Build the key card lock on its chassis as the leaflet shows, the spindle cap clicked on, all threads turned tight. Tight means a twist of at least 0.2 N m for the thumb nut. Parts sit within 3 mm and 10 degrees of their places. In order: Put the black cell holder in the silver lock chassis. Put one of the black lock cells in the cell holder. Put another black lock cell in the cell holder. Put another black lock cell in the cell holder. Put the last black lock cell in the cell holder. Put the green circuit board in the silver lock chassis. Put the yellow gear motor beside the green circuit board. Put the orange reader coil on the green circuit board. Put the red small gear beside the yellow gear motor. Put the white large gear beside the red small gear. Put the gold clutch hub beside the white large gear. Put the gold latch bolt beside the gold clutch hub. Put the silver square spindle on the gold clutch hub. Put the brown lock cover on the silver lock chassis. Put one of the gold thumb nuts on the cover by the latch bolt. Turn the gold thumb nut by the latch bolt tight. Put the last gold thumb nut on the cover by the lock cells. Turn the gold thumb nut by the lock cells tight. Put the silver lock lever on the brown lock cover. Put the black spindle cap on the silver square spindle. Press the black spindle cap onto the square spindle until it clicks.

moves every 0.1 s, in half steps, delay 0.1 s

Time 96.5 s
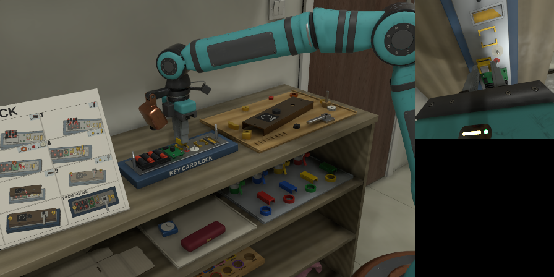C526 R475634529500600500559500419027

hold
R503500500
R502504501
R502506501
R502504501
R503504500
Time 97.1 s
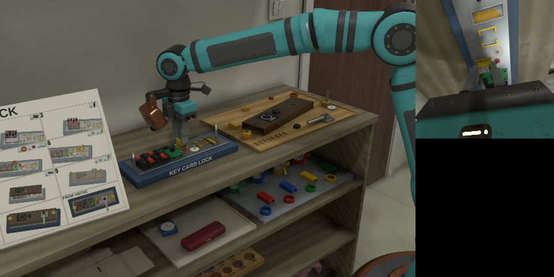C526 R475635529500600500559500419027

R503502500
hold
R501500498
hold
R501502498
hold
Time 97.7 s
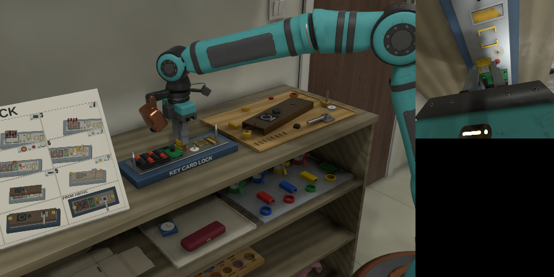C526 R475635529500600500559500419027

R502504501
R502508501
R502514501
R502516501
R503520500
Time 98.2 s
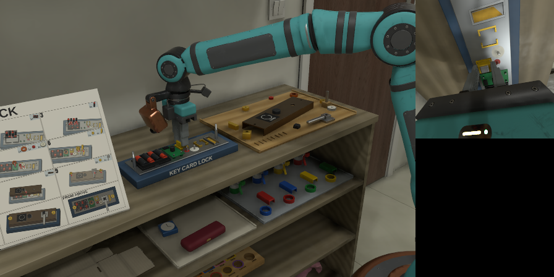C526 R474636529500600500559500419027

hold
hold
R503508500
R503502500
hold
R503500500
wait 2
R503500500500500500510
R503500500500500500505
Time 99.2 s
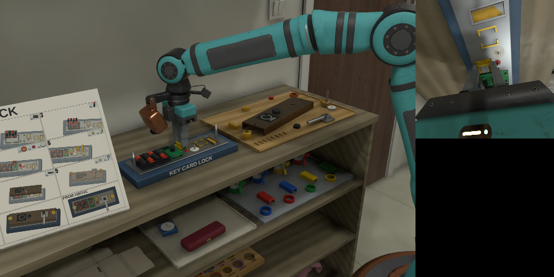C526 R474637529500600500559500419027

R503500500
hold
R503490502
R502478501
R503468500
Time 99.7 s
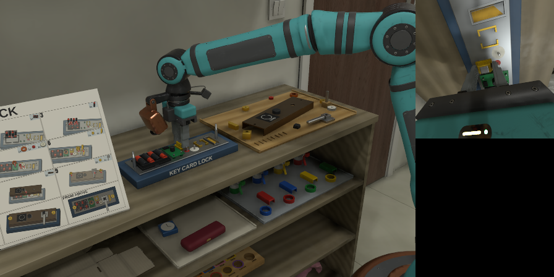C526 R474637529500600500559500419032

R503466500
R504474501
hold
R503494502500500500468
hold
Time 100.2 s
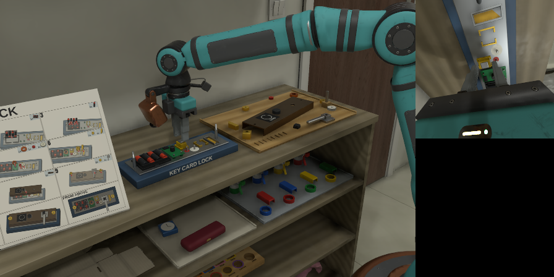C526 R475631529500600500559500419032

hold
R503496500
hold
hold
R502500501
R502504501
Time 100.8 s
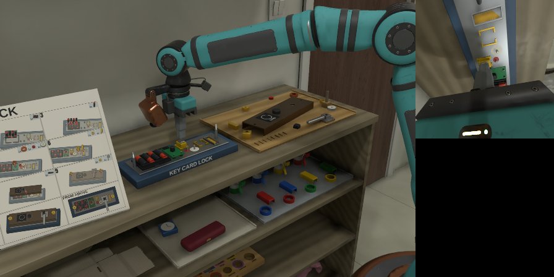C526 R475631529500600500559500419000

R503506500
R503506500
R503508500
R503512500
R503516500
